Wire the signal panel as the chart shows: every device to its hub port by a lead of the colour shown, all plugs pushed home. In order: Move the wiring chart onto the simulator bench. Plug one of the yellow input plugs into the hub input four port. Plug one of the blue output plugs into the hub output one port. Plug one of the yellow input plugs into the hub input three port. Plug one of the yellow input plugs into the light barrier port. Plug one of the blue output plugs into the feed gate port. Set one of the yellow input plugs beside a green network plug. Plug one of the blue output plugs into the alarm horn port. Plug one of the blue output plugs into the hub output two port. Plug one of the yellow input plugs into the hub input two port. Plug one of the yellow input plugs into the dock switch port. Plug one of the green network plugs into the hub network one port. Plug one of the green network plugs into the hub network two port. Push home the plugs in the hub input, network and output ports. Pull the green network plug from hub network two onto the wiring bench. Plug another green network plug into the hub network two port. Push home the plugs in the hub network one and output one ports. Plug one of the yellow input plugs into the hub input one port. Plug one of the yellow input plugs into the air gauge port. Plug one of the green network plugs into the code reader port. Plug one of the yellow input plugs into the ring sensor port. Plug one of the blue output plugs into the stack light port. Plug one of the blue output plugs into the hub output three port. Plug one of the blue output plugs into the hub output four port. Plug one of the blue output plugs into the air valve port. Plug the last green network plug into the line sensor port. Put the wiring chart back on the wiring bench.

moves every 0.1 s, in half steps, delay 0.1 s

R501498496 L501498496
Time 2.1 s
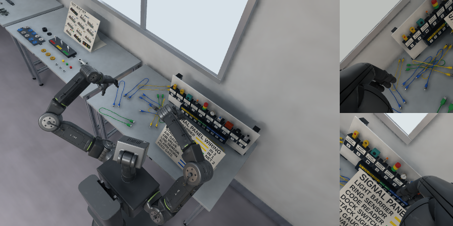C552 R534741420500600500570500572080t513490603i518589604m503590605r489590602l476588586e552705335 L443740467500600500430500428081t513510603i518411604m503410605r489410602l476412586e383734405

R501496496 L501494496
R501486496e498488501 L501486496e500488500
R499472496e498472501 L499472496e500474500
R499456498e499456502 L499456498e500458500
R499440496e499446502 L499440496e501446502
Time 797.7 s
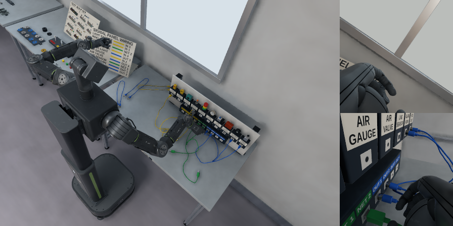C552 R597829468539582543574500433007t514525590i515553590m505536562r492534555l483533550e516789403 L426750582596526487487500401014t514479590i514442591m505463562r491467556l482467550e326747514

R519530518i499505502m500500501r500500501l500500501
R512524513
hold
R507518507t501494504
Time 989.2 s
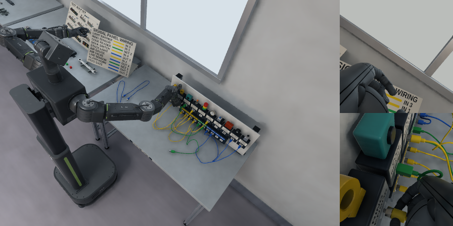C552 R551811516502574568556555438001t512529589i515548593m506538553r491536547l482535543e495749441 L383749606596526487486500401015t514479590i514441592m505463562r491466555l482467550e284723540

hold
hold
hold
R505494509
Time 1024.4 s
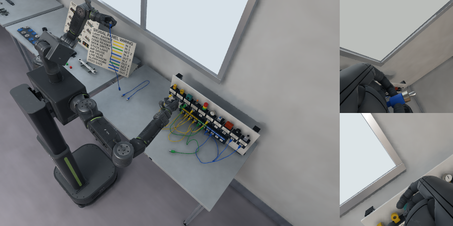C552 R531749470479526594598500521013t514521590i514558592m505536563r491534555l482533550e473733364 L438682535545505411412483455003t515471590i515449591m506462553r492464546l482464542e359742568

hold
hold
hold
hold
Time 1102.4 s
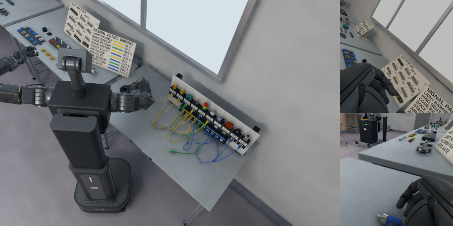C552 R447844549460581457422495562014t514521591i514558591m505537562r492533556l482533550e494785488 L315749547579526555557500418014t514479591i514442591m505463562r492467556l482467550e287718433

R498516494500500500500
hold
hold
Rt500502500i500497500
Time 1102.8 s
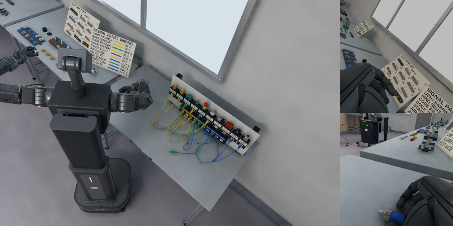C552 R446847549460581457421494562013t515521590i514558591m505537562r492533556l482533550e492785488 L315749547579526555557500418014t514479591i514442591m505463562r492467556l482467550e287718433

Rt500504500i500495500
hold
Rt499499500i500495500
Ri501495500
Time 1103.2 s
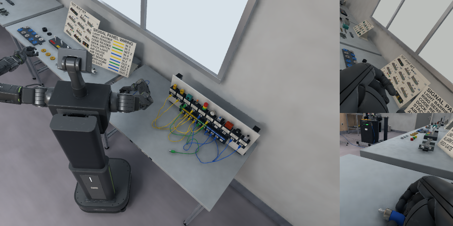C552 R446847549460581457421495562010t515523590i515554592m505537562r492533556l482533550e492785488 L315749547579526555557500418014t514479591i514442591m505463562r492467556l482467550e287718433

Ri501495500
Rt499499501i501495500
Rt499499501i500495500
Ri500495500
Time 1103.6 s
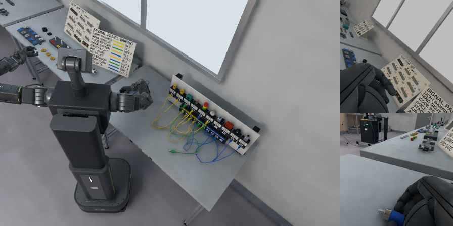C552 R446847549460581457421494562008t515522590i516549592m505537562r492533556l482533550e492785488 L315750547579526555557500418014t514479591i514442591m505463562r492467556l482467550e287718433

Ri500495500
Rt499502500i500498498r500501500
Rt500507499i502494496m500500499r500501498l500500499
Rt500511497i502491494m500500497r500500497l501500498
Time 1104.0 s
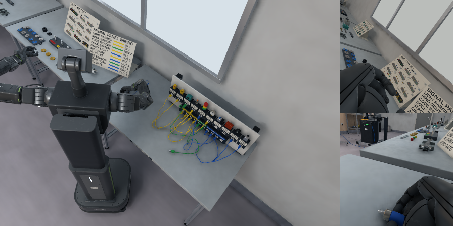C552 R446847549460581457421495562006t515522590i516545592m505537562r492533556l482533550e492785488 L315749547579526555557500418014t514479591i514442591m505463562r492467556l482467550e287718433

Rt500510496i502490494
R500502498t500510496i501489494m500500497r500500498l501501498
R500502498m500500497r500500498l501500498
Rr500500498l500500498
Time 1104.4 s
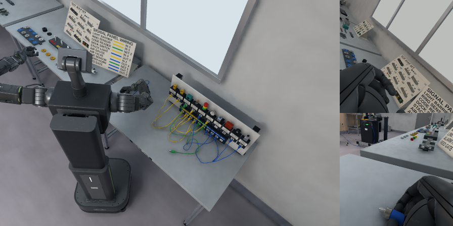C552 R446847549460581457421495562003t516526590i516546592m505537559r492534553l483533548e492785488 L315749547579526555557500418014t514479591i514442591m505463562r492467556l482467550e287718433

Rt500510496i502488493m500500497r500500498l500500498
hold
Rm500500498r500500498l500500498
Rm500500498r500500498l500501498
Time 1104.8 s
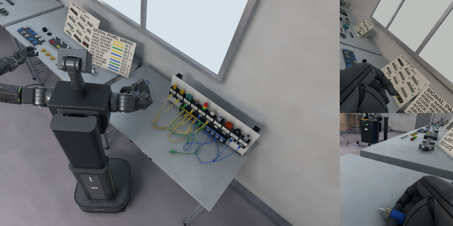C552 R446847549460581457421494562003t516526590i516546592m505537555r492534550l482533545e492785488 L315749547579526555557500418014t514479591i514442591m505463562r492467556l482467550e287718433

hold
hold
Rm500501499r500501499l500501499
hold
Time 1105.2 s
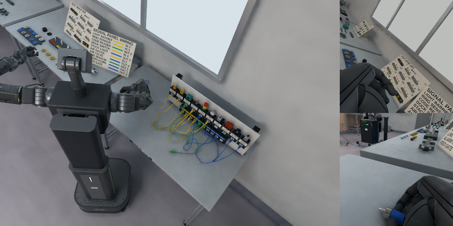C552 R446847549460581457421494562003t516526590i516546592m505537553r492534549l482534543e492785488 L315749547579526555557500418014t514479591i514442591m505463562r492467556l482467550e287718433

hold
hold
R502478498t500511495i503487492r499501499
R504452500i503486492e536488494
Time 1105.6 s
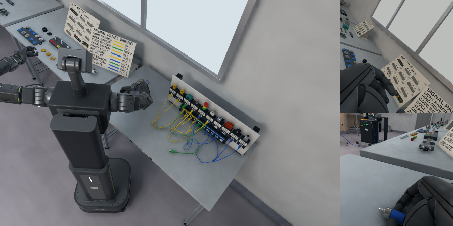C552 R446847549460581457421494562003t516526590i516546592m505538553r492535548l482535543e492785488 L315749547579526555557500418014t514479591i514442591m505463562r492467556l482467550e287718433

R506412502498502500500t500510496i503488493
R508382502492506502500t500509496r500501500
R512364498482514504500t501510495
R514358496472522508500t501511495i503487492
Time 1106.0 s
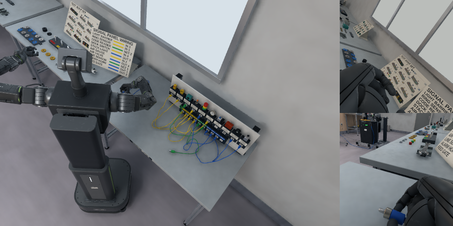C552 R446838549460581456422495562003t515526590i515546593m505538553r491535547l482535543e499783486 L315750547579526555557500418014t514479591i514442591m505463562r492467556l482467550e287718433

R516358494464528510500t501512494i503486491
R516356494460530512500
R516356494458532514500e556452496
R516354492458532516500e560442496
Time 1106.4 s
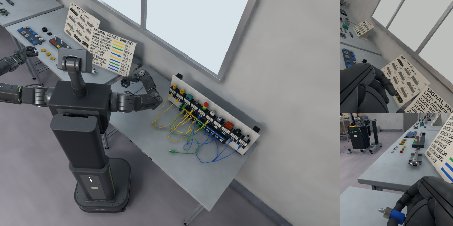C552 R448816549451572450431503572003t515526590i516546593m505538553r492536547l482535543e508778484 L315749547579526555557500418014t514479591i514442591m505463562r492467556l482467550e287718433

R516354490460530520500e558444492
R516352488464530522500
R514354484470530526500
R510356482478532528500
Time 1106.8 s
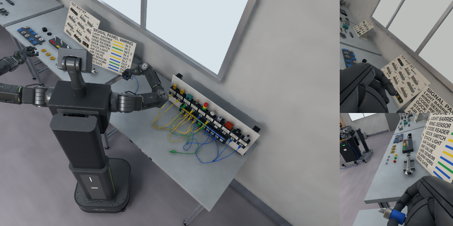C552 R450794548437556446443513581003t515526590i516546593m505538553r492536547l482535543e517770483 L315749547579526555557500418014t514479591i514442591m505463562r492467556l482467550e287718433

R508358480482532530500
R508360478486534530500
R508360476488534530500
R508360476490534530500
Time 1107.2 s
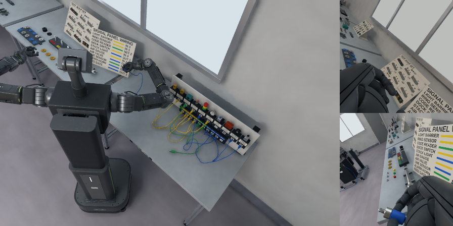C552 R450772546422541453455515588003t515526590i516546593m505538553r492536547l482535543e525765478 L315749547579526555557500418014t514479591i514442591m505463562r492467556l482467550e287718433

R508360476492530528500
R510362474494528526500
R512364474496524520500
R514368474498520512500
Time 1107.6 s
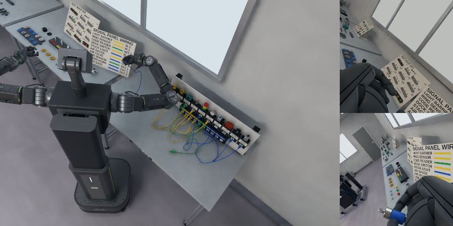C552 R451750543410528466468514594003t515526590i516546593m505538553r492536547l482535543e531759472 L316749547579526555557500418014t514479591i514442591m505463562r492467556l482467550e287718433

R516370472500516508500
R516372472500514506500
R518372472500514504500
R518372472500514504500
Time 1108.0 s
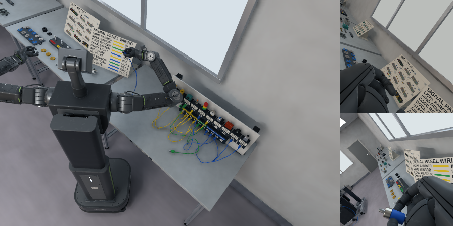C552 R453731539406523475477513596003t515526590i516546593m505538553r492536547l482535543e535752470 L316749547579526555557500418014t514479591i514442591m505463562r492467556l482467550e287718433

R518372472500512504500
R518374470500514504500
R520376468500514504500
R520382464500516502500
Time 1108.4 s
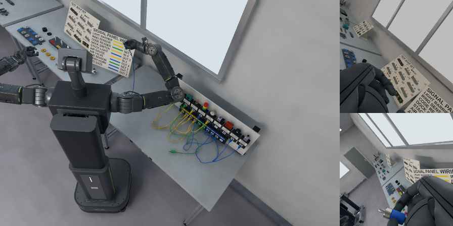C552 R455711536404521481484513598003t515526590i516546593m505538553r492536547l482535543e537744471 L316749547579526555557500418014t514479591i514442591m505463562r492467556l482467550e287719433

R518392462500518502500
R516406460498520502500
R514416458498522502500t502511495
R514424458498522502500
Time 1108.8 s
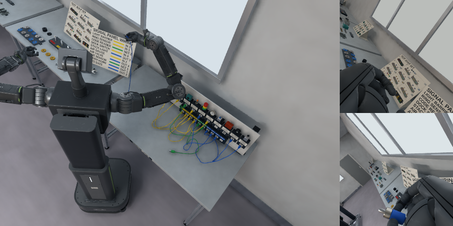C552 R458694531403520490493514599003t515526590i516546593m505538553r492536547l482535543e537736471 L316749547579526555557500418014t514479591i514442591m505463562r492467556l482467550e287719433

R514436462498520502500
R512448468498516502500e502466492
R508466478
Rt501508497i502489494
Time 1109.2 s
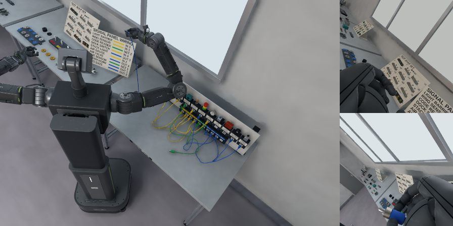C552 R460684526402520501504515599003t516526590i516546593m505538553r492536547l482535543e538731470 L316749547579526555557500418014t514479591i514442591m505463562r492467556l482467550e287719433

Rt501505499i501492496
Rt501505498
hold
hold
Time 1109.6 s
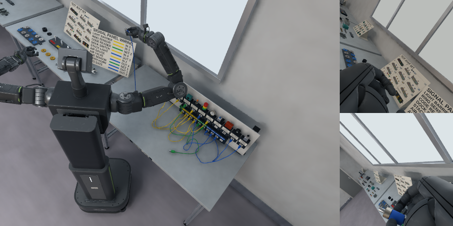C552 R460682525402519503506515599004t516525591i515546593m505538553r492536547l482535543e538729469 L316749547579526555557500418014t514479591i514442591m505463562r492467556l482467550e287718433

hold
hold
hold
hold
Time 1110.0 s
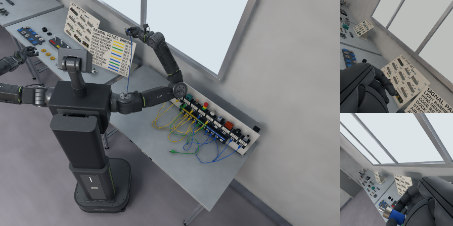C552 R460682525402519503506515599004t516525591i515546593m505538553r492536547l482535543e538729469 L316749547579526555557500418014t514479591i514442591m505463562r492467556l482467550e287718433

hold
hold
hold
hold
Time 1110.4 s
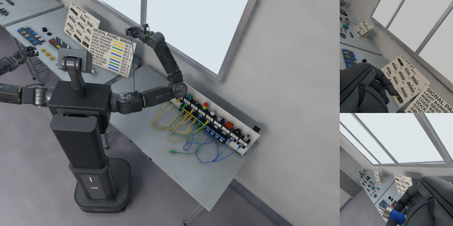C552 R460682525402519503506515599004t516525591i515546593m505538553r492536547l482535543e538729469 L316749547579526555557500418014t514479591i514442591m505463562r492467556l482467550e287718433

hold
hold
hold
hold
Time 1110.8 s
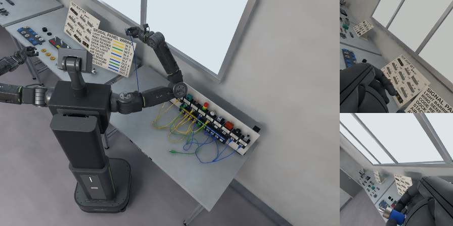C552 R460682525402519503506515599004t516525591i515546593m505538553r492536547l482535543e538729469 L316749547579526555557500418014t514479591i514442591m505463562r492467556l482467550e287718433

hold
hold
hold
hold
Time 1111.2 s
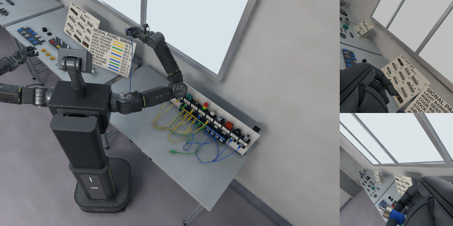C552 R460682525402519503506515599004t516525591i515546593m505538553r492536547l482535543e538729469 L316749547579526555557500418014t514479591i514442591m505463562r492467556l482467550e287718433

hold
hold
R500500496
R498500496 B500500499
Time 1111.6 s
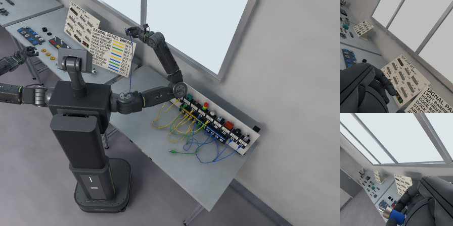C552 R460682525402519503506515599004t516525591i515546593m505538553r492536547l482535543e538729469 L316749547579526555557500418014t514479591i514442591m505463562r492467556l482467550e287718433

R496500498 B500499498
R492500500 B500499496
R490498502500498500500 B500499495
R486498504500496500500 B499498494
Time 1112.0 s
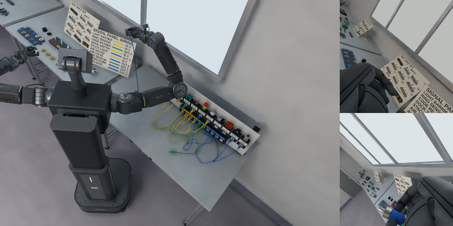C552 R460682525402519503506515599004t516525591i515546593m505538553r492536547l482535543e539729469 L316749548579526555557500418014t514479591i514442591m505463562r492467556l482467550e287718434

R480498506 B499497492
R478498506500496500500 B499497491
R476498506500494500500 B500497490
R470500509500494500500 B499497489
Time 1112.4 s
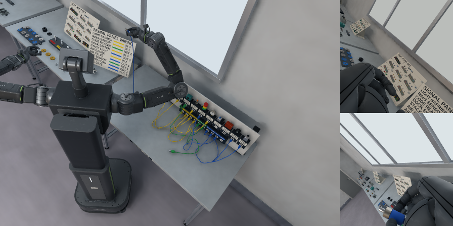C552 R461682524402519503507515599004t516525591i515546593m505538553r492536547l482535543e539729469 L320749550581526553555500417014t514479591i514442591m505463562r492467556l482467550e289718436

R466500511500492500500 B499496487
R462500509500492500500 B499496485
R460498510502492500500 B500496484
R459498512500492500500 B499495484
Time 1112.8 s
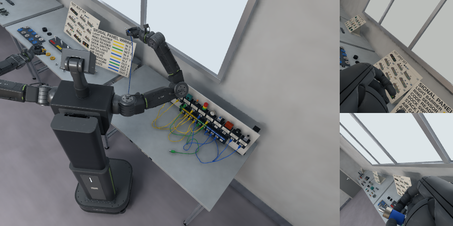C552 R461682524402519503506516599004t516525591i515546593m505538553r492536547l482535543e540729469 L326749553582526550552500415014t514479591i514442591m505463562r492467556l482467550e291718440

R455498515500492500500 B499495483
R453498516500490500500 B499495482
R449498515500490500500 B499494480
R444500518500490500500 B498494480
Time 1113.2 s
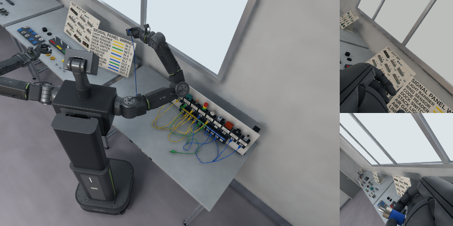C552 R462682524402520504507516599004t516525591i515546593m505538553r492536547l482535543e541728469 L335749557585526546548500412014t514479591i514442591m505463562r492467556l482467550e294718446

R444500519500490500500 B498494479
R442500518500488502500 B499494478
R438500518500488500500 B499493477
R439500521500488502500 B498493477
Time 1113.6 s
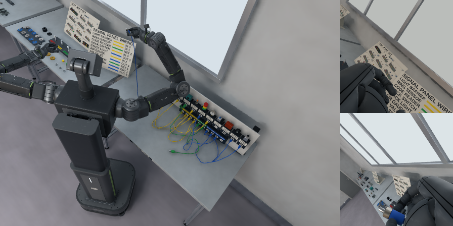C552 R462682524402520504507516599004t516525591i515546593m505538553r492536547l482535543e542728468 L346749560587526541542500409014t514479591i514442591m505463562r492467556l482467550e298718453

R437498520500488500500 B498493476
R435498520502488500500 B499493475
R431498520502486500500 B499493475
R430500523500486500500 B498492475
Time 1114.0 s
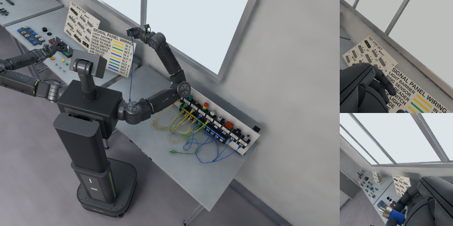C552 R462682524402520504507516598004t516525591i515546593m505538553r492536547l482535543e542727467 L359749564590526535536500407014t514479591i514442591m505463562r492467556l482467550e303718460

R429500523501486502500e459492548 B498492474
R431498521501486502500e457488547 B498492474
R431498521501486502500 B498493474
R430498523500486500500 B498492474
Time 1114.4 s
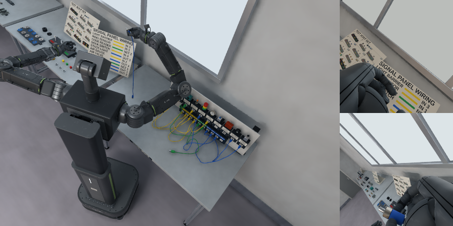C552 R462682524402520504507516599004t516525591i515546593m505538553r492536547l482535543e543725465 L372749567592526528529500404014t514479591i514442591m505463562r492467556l482467550e310718467

R427498523500486500500 B499492474
R428500524502486499500 B499492474
R430500525500488500500 B498493474
R429500522500488500500 B498493474
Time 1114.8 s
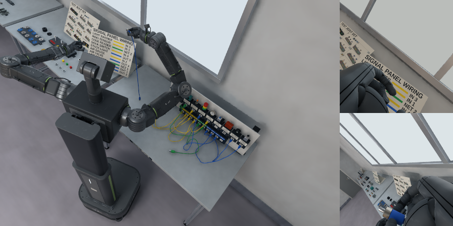C552 R462682524402520503506516599004t516525591i515546593m505538553r492536547l482535543e542724462 L387749569594526521522500402014t514479591i514442591m505463562r492467556l482467550e317718474

R428498520500486500500 B498493474
R428498520501486502500 B498492474
R431498522501486502500 B498492475
R434498520501488502500 B499493476
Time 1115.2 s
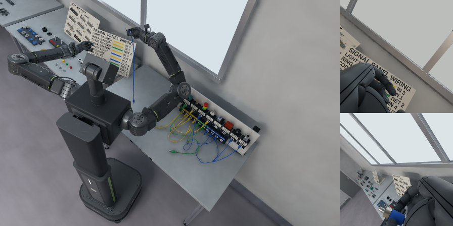C552 R462682524402520503507516599004t516525591i515546593m505538553r492536547l482535543e541723459 L401749570596526514514500401014t514479591i514442591m505463562r492467556l482467550e324718481

R434498521500488500500 B499493476
R435500522500488500500 B499493476
R436500520500488500500t499505498i502492495 B498493477
R440498517502488499500 B498494478
